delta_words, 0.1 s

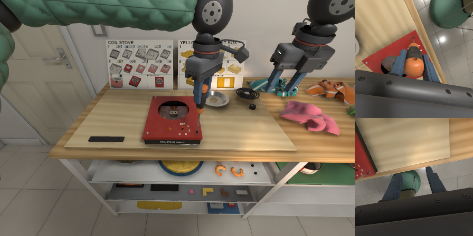R 305 211 378, 0 99 14, 100 0 -2, 50. L 74 236 370, 1 100 -2, -67 -1 -74, 33. Base. Camera 475, 0 66 75, 100 0 0

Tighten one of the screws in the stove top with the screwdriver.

R right 0 L right 1 cw 29 close 10 B500500500
